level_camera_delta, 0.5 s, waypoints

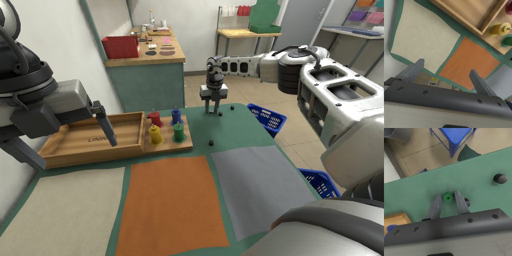R 91 396 562, 0 100 0, 99 0 14, 32. L -216 214 175, 0 100 0, 88 0 47, 110. Base. Head -28 42. Camera 409, 0 67 74, 100 0 0

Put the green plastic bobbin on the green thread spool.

R500500500500500500468 B500500500 E501501
